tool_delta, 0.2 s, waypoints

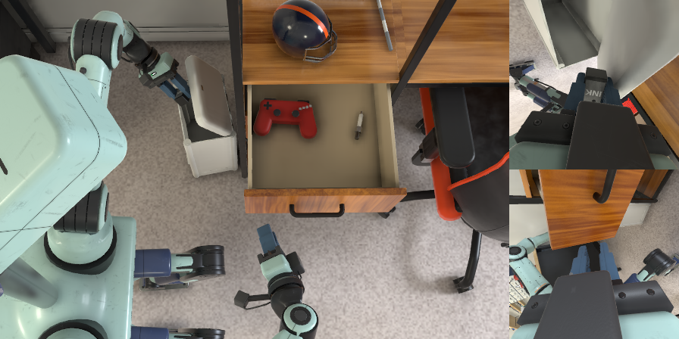R 24 1115 201, -24 50 83, 37 84 -39, 20. L -200 1346 634, 59 71 -38, 80 -57 16, 29. Camera 1795, 0 96 30, 100 0 0

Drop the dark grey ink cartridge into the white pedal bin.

L500502500500500500471
